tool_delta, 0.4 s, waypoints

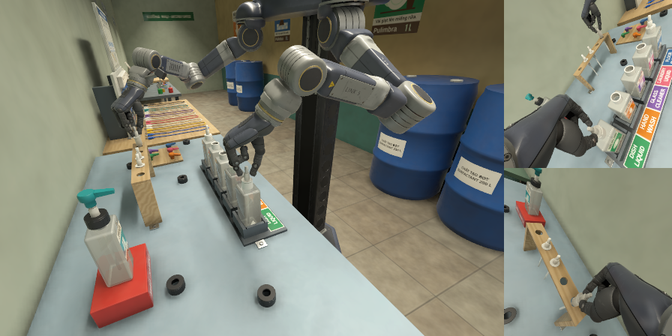R -395 233 733, 1 100 0, -59 0 -81, 2, tips 15 34 124, 16 57 126, 7 44 66, -10 40 59, -21 40 53. L -27 250 467, 0 100 0, 99 0 -12, 8, tips 15 -30 125, 15 -60 126, 6 -45 63, -10 -43 55, -22 -42 50. Base. Camera 1222, -2 46 89, 100 5 0

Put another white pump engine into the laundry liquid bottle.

R501499405500500500498t501511497i502489495m500500497r500501499l500501498 L509467456500500500509t500505500i500491499m500502508r500502506l501502505 B500500500
